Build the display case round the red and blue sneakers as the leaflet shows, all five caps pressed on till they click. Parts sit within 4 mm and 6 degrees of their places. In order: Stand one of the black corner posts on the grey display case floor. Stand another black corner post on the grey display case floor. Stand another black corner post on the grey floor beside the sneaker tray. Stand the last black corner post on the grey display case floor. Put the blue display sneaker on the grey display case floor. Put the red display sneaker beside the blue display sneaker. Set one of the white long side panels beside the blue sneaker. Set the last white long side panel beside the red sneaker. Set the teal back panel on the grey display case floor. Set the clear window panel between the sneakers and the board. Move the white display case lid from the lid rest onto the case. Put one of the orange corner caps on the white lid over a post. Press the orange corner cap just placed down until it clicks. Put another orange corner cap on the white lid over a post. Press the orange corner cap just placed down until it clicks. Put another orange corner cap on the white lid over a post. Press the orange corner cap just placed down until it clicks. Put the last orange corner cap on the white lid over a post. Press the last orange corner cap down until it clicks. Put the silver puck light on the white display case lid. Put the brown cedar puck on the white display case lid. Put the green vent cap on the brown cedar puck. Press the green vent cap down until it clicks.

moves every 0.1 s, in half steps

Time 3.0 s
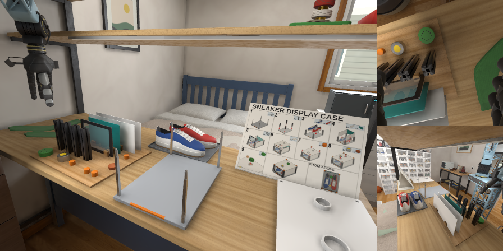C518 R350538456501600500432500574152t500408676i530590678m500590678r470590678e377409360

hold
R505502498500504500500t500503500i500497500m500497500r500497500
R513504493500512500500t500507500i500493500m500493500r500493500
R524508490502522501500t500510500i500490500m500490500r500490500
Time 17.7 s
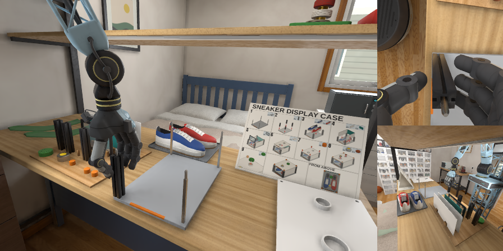C518 R451569376503600506543493590041t500468676i530529677m500532678r470530678e401400337

hold
R500484500
R500460500
R498432499
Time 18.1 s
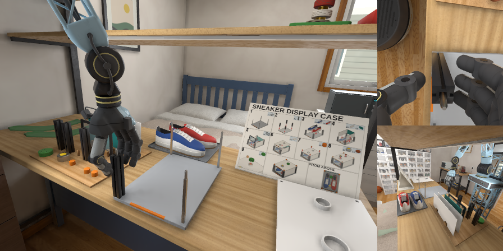C518 R451567376503600506543493590042t500466676i530531678m500532678r470531678e398399335

R498416499
R488420511
R466440530500502500500
R440466551500504500500
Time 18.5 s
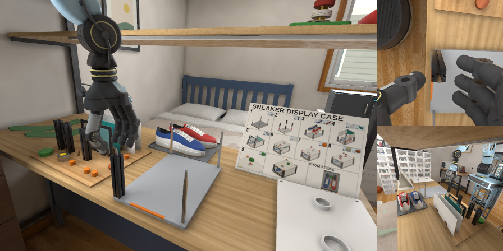C518 R448550378503600507543492590042t500466676i530531678m500532678r470531678e389394323

R421488564500506500500
R411500572500508500500
R408506575500506500500
R408506575502506501500
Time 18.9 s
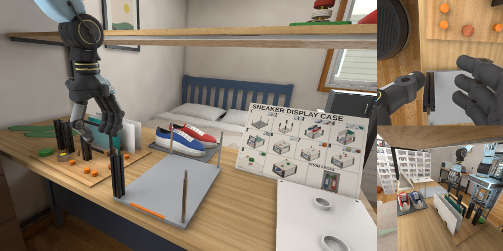C518 R431549393504600507548492588042t500466676i530531678m500532678r470531678e384394325

R408506575502504501500
R408506575502504501500
R408506575
R410506576502502501500e466514542
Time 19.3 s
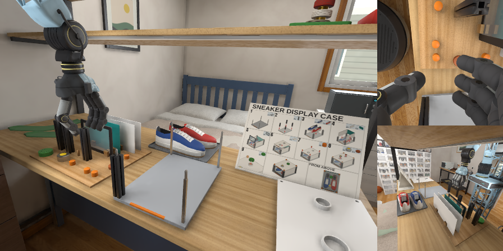C518 R412550408505600507550492586042t500466676i530531678m500532678r470531678e379395332

R410504576502502501500
R410502576
R412500577500500500500
R411500577500498500500
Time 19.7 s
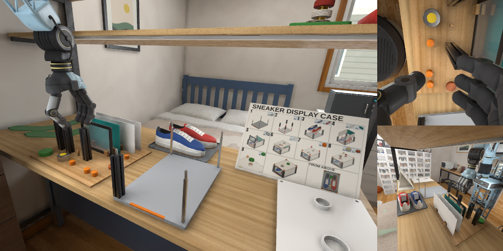C518 R394551424505600507551492586042t500466676i530531678m500532678r470531678e372399341

R409502578500496500500
R412502577
R413504575500496503500
R413506575
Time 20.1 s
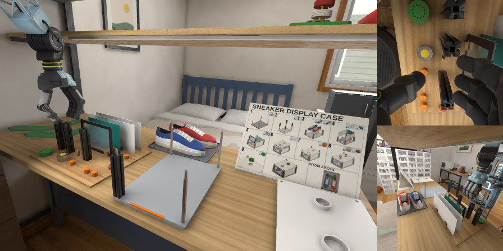C518 R379551438505600506550492587042t500466676i530531678m500532678r470531678e365404351

R417508573
R428510564500498500500
R445508547
R466506527
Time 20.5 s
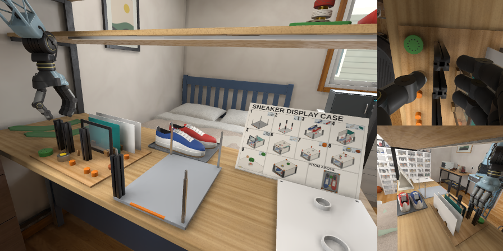C518 R361553454505600505548493588042t500466676i530531678m500532678r470531678e358410361

hold
hold
hold
hold
